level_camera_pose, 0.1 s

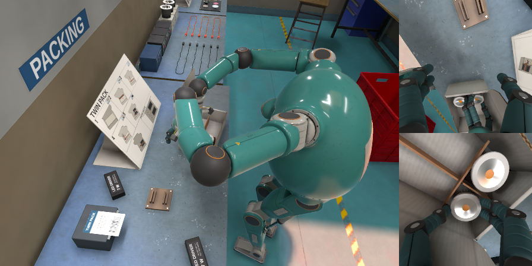R 10 838 839, -6 99 -9, 34 -6 -94, 51, tips 0 -34 145, 12 34 147, -12 33 147. L -21 743 668, -1 100 0, -87 -1 49, 119, tips 0 69 145, 12 -67 147, -12 -67 147. Base. Camera 901, 4 70 71, 100 -5 0
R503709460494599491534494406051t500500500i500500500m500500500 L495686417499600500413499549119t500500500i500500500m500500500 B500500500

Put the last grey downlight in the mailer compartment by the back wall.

R503710459494599491534494406052t500498500i500502500m500501500 Lt500500501
